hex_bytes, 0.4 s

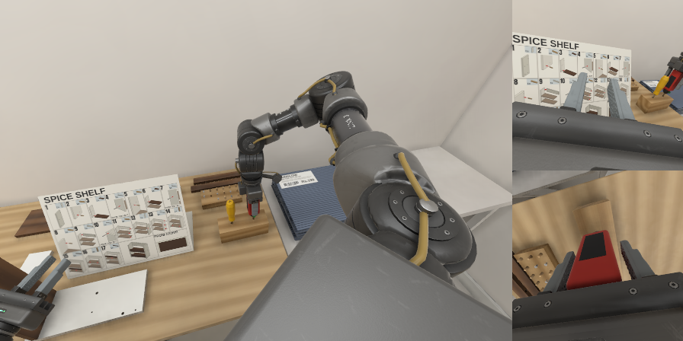R -13 618 501, 1 100 -1, 23 -1 -97, 66. L -479 509 233, 17 1 98, 98 0 -17, 32. Base. Head -49 42. Camera 773, 0 67 74, 100 0 0

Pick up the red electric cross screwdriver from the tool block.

7FF7FE806800800800C46800800800800800800B5D800800800800800
